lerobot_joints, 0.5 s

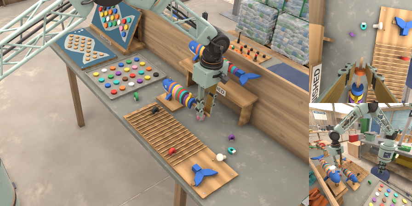R joints 44 56 74 1 50 74, 716 -659 109, 1 1 -100, -88 48 0, 36. Torso joints 187. Base. Camera -347 -917 1027, 70 33 -63, 43 -90 0
{"j1.pos": 44.1, "j2.pos": 55.7, "j3.pos": 74.1, "j4.pos": 1.1, "j5.pos": 50.3, "j6.pos": 74.0, "grip.pos": 20, "t1.pos": 187.4, "forward.pos": 0.0, "left.pos": 0.0, "turn_left.pos": 0.0}

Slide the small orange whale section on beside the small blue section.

{"j1.pos": 40.9, "j2.pos": 54.7, "j3.pos": 76.6, "j4.pos": 1.7, "j5.pos": 49.2, "j6.pos": 76.7, "grip.pos": 0, "t1.pos": 187.4, "forward.pos": 0.0, "left.pos": 0.0, "turn_left.pos": 0.0}
